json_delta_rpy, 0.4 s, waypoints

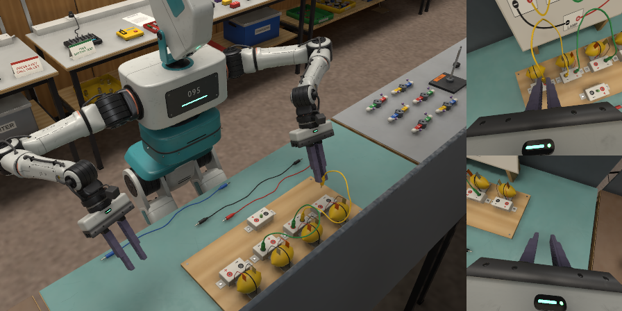R 451 -418 153, 56 11 -82, 20 -98 0, 30. L 551 179 155, 47 -9 -88, -20 -98 0, 11. Base. Camera 1144 -640 1035, -61 49 -63, 64 77 -2

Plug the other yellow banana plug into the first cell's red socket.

{"right": {"position": {"x": 0.0, "y": -0.1, "z": -0.1}}, "left": {"position": {"x": 3.5, "y": 1.2, "z": -67.0}, "rotation": {"roll": -1.3, "pitch": -5.8, "yaw": -0.8}, "grip": 0.00}, "base": {"forward": -0.7, "left": 0.0, "turn_left": 0.0}}
